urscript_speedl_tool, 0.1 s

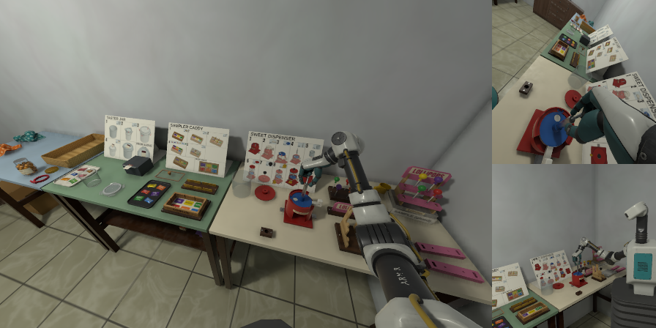R 261 476 519, -4 100 -8, -90 0 43, 9, tips 15 30 124, 15 63 126, 7 44 74, -10 40 66, -21 39 60. Base. Camera 681, 0 59 81, 100 0 0

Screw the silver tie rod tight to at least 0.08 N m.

speedl(in_tool([0.002, -0.005, -0.001, -0.06, 0.01, 0.66]), a=5)
rq_move(245)
set_thumb([0.000, 0.012, 0.000])
set_index([0.010, -0.012, 0.001])
set_middle([0.000, 0.000, 0.000])
set_ring([0.000, 0.000, 0.000])
set_little([0.000, 0.000, 0.000])
set_base([0.000, 0.000, 0.00])
